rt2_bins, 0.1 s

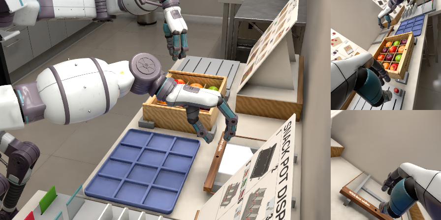R 1025 -144 907, 41 -3 -91, 91 6 41, 31, tips 21 32 153, 34 83 154, 9 83 154. L 765 336 921, 0 0 -100, -71 71 0, 23, tips 21 -36 153, 34 -80 155, 9 -80 154. Base. Camera 1154 -966 1459, -27 82 -50, 95 31 -1

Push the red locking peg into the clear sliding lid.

0 128 127 122 129 128 127 188 128 128 128 128 128 128 128 128 128 128 128 128 128 128 128 206 128 128 128 128 128 128 128 128 128 128 128 128
